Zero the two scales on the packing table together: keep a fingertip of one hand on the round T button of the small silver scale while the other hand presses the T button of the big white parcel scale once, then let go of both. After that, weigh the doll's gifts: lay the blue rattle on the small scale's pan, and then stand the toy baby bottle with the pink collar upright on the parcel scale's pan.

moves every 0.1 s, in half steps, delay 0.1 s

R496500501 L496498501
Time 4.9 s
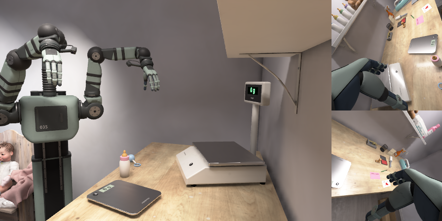C507 R406500443500600501549500413080t513490603i518589604m503590605r489590602e339476499 L476506533500600500452500588081t513510603i518411604m503411605r489410602e404464559

Lt506497501i500497499m500499500
Lt531478501i501492497m500492499r500497499
Lt548452489i503480488m500481496r499489496
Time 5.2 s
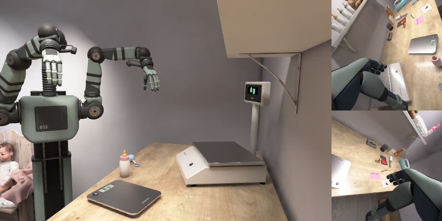C507 R406501443500600501549500413080t513490603i518589604m503590605r489590602e339477499 L476506533500600500452500588081t514510604i518410604m503410605r489410602e404464559

Lt542431472i504474481m500470487r497477488
Lt509426461i504477481m500472483r496475483
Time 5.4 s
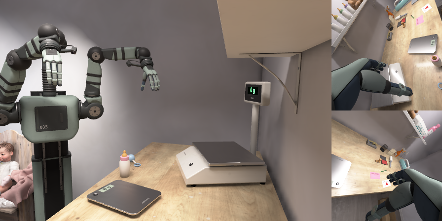C507 R406501443500600501549500413080t513490603i518589604m503590605r489590602e339477499 L476506533500600500452500588076t544490604i519403601m503401604r489406601e404464559

Lt488448470i502486487m500485490
Li501496496m500492493r499493493
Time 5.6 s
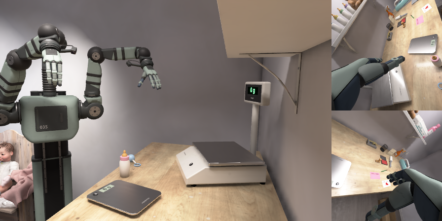C507 R406501443500600501549500413080t513490603i518589604m503590605r489590602e339477499 L476506533500600500452500588045t568441578i521387589m503380594r487388591e404464559

Lt489492497i499500500m500497497
Lt495504504i494520515m500519512r500508507
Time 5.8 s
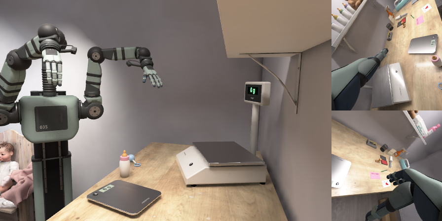C507 R406501443500600501549500413080t513490603i518589604m503590605r489590602e339477499 L476506533500600500452500588027t554418565i522382585m503374589r486381585e404464559

Lt493517509i492548522m500564514r502545517
Lt485529509i494565515m501584484r505577498
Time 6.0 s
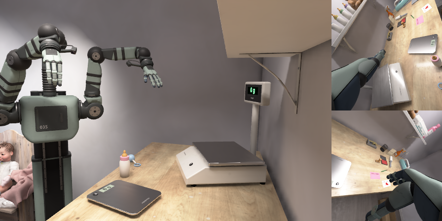C507 R406501443500600501549500413080t513490603i518589604m503590605r489590602e339477499 L476506533500600500452500588021t549416566i520388591m503377592r486383586e404464559

Lt475537501i498551504m502562463r506571464
Lt477529496m501526466r503538456
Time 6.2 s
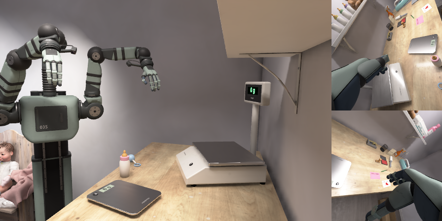C507 R406501443500600501549500413080t513490603i518589604m503590605r489590602e339477499 L476506533500600500452500588000t542431574i514429608m504437600r489428600e404464559

Lt485519495i500505499
Lt492510498i500502499m500502494
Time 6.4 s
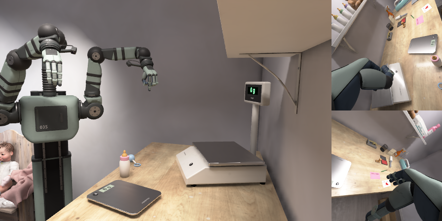C507 R406501443500600501549500413080t513490603i518589604m503590605r489590602e339477499 L476506533500600500452500588000t527453572i514456606m505461570r491466565e404464559

Lt496503497i500502499m501501495r500500497
Rt506503501i500503499m500501500 Lt497502498i500501500
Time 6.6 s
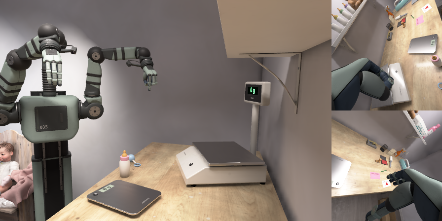C507 R406501443500600501549500413080t513490603i518589604m503590605r489590602e339477499 L476506533500600500452500588000t521461570i514456606m505463566r492466557e404464559

Rt531522501i501508497m500508499r500503499 Lt498501498i500503499
Rt548548489i503520488m500521494r499511496 Li500502500
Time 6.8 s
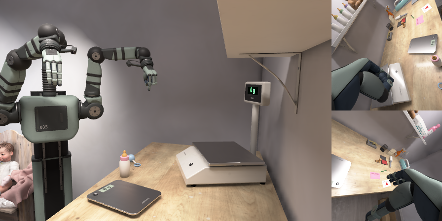C507 R406501443500600501549500413080t514490604i518590604m503590605r489590602e339477499 L476506533500600500452500588000t519462569i514458605m505464563r492466556e404464559

Rt542569472i504526481m500528489r497523487 Li500501500
Rt509574461i504523481m500525486r496526483
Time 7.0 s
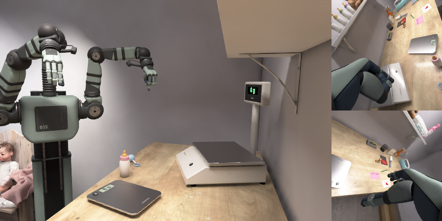C507 R406501443500600501549500413076t544510604i519597601m503599604r489594601e339477499 L476506533500600500452500588000t518463568i514460605m506464562r492466555e404464559

Rt488552470i502514487m500518487
Ri501504496m501508493
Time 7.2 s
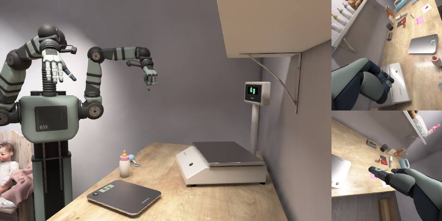C507 R406501443500600501549500413045t568559578i521613589m503619595r487612591e339477499 L476506533500600500452500588000t518463568i514460605m506464562r492466555e404464559

Rt491508497i499500500m500501499r500502497
Rt495496504i494480515m500478513r500492507
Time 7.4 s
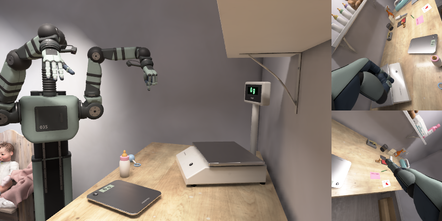C507 R406501443500600501549500413027t554582565i522618585m503627588r485620584e339477499 L476506533500600500452500588000t518463568i514459605m506464562r492466555e404464559

Rt492483509i492452522m500435512r502458518
Rt484471509i494435515m501420485r505424500
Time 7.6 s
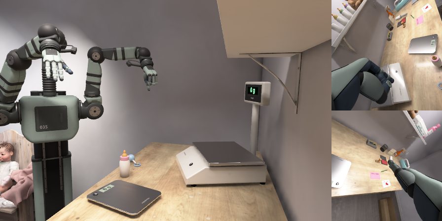C507 R406501443500600501549500413020t550583566i520612591m503621593r486618586e339477499 L476506533500600500452500588000t518463568i514459605m506464562r492466555e404464559

Rt475464501i498449504m502439463r506428467
Rt477470495r503459455
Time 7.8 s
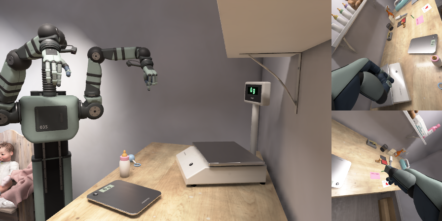C507 R406501443500600501549500413000t542569574i514571608m503563600r488574601e339477499 L476506533500600500452500588000t518463568i514459605m506464562r492466555e404464559

Rt485481495i500491498
Ri500498499m500498494
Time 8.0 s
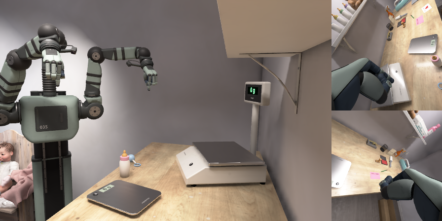C507 R406501443500600501549500413000t527547572i514543605m505538570r491535566e339476499 L476506533500600500452500588000t518463568i514459605m506464562r492466555e404464559

Rm500499495r500500497
R500518500499498498500t498498499m500500496 L507514491499498498500
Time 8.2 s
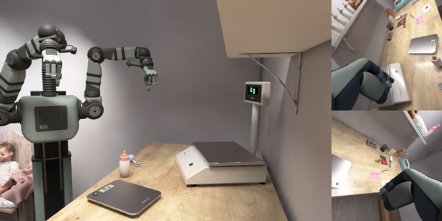C507 R406501443500600501549500413000t521539570i514542605m505537566r491534557e339476499 L476506533500600500452500588000t518463568i514459605m506464562r492466555e404464559

R508546499497494497500t498498498i500498499 L521538477497496497500
R516572498494490496500i500497499 L533558463494494496500
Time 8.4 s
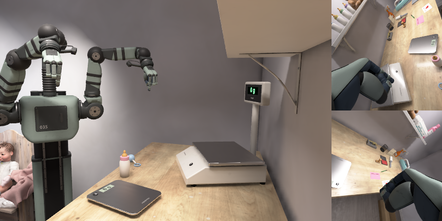C507 R406502443501600500549500413000t520538569i514541604m505536563r491534556e338476498 L477508532500600499451501587000t518463568i514459605m506464562r492466555e404464558

R523586497494488496500 L542568455494492496500
R526590500493488494500i500499500 L546572454493492494500
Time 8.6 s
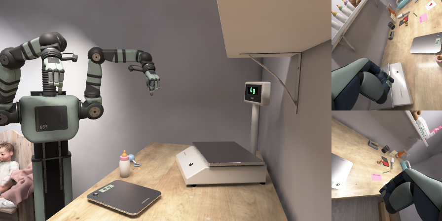C507 R408510442502600498552498415000t518537568i515539604m505537562r491534556e333475494 L481514528502600497450503586000t518463568i514459605m506464562r492466555e406466553

R527592502493488494500 L545574456493492494500
R525590503493488494500 L544574459493492494500
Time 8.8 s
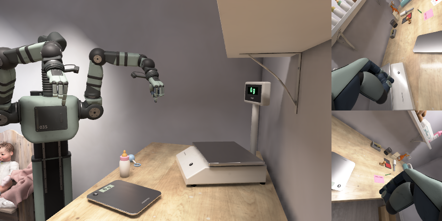C507 R412520442504600496556495417000t518537567i515538604m505537562r491534556e331476488 L487522522503600495447506585000t518463568i514459605m506464562r492466555e410468549

R524590501493488494500i500501501 L545574456493492494500
R523592499493488494500i500502501 L544574454493492494500
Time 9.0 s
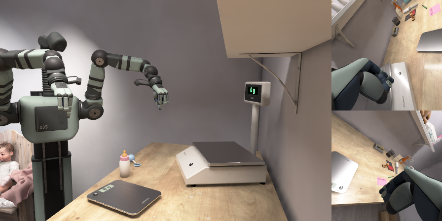C507 R415530442506600494560491420000t518537567i515539604m505537562r491534556e330479484 L492530518505600493445509583000t518463568i514459605m506464562r492466555e414471544

R523594497493486494500 L544572454493492494500
R523592497493486494500 L544572454493492494500
